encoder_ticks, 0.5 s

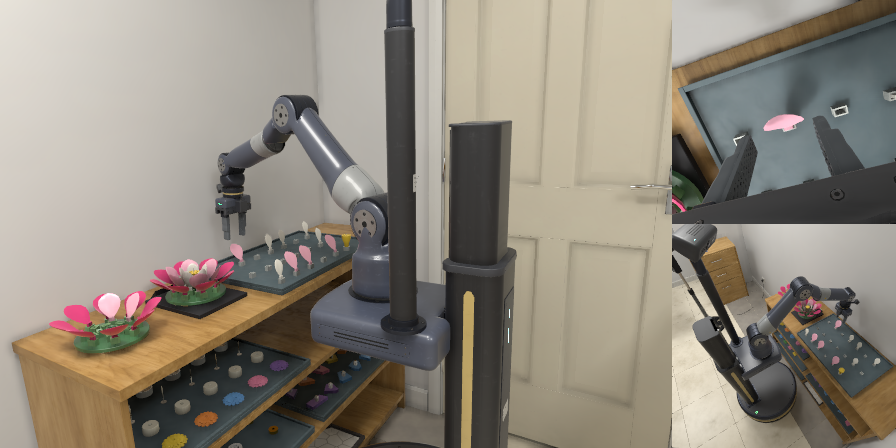R joints 12 53 56 1 68 -11, 643 -118 115, 6 1 -100, -3 -100 -1, 55. Torso joints 478. Base. Camera -411 939 468, 52 -82 -22, -85 -53 -4
2183,2651,2683,2063,2820,1927,55,478,0,0,2048

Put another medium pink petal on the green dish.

2179,2667,2690,2055,2801,1925,55,477,0,0,2048
